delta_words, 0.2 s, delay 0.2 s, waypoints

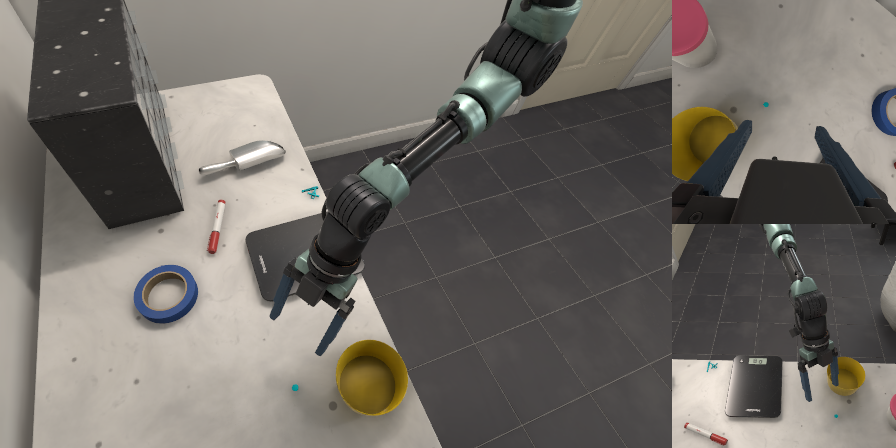R -24 589 213, -29 90 -31, -81 -7 58, 80. Camera 721, 5 82 57, 100 -6 0

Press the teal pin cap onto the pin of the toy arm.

R right 7 down 8 near 2 tipnear 3 cw 5 tipright 2
